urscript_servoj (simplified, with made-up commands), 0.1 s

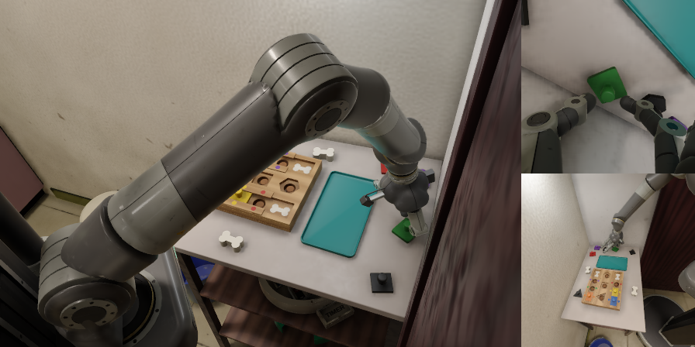R joints 3 55 19 92 -50 34 -47, 698 97 50, 20 -4 -98, 17 98 0, 33, tips 0 -29 176, 30 125 157, 0 27 178, -30 125 157. Torso joints 882. Base. Camera 234 -392 914, 16 67 -72, 93 -36 -12
servoj([0.0585, 0.9556, 0.3313, 1.6053, -0.8708, 0.5904, -0.8169])
rq_move(199)
set_thumb([0.000, -0.029, 0.176])
set_index([0.030, 0.125, 0.157])
set_middle([0.000, 0.027, 0.178])
set_ring([-0.030, 0.125, 0.157])
set_torso([0.882])
set_base([0.000, 0.000, 0.0000])

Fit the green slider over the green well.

servoj([0.0526, 0.9704, 0.3213, 1.6033, -0.8748, 0.5727, -0.8031])
rq_move(200)
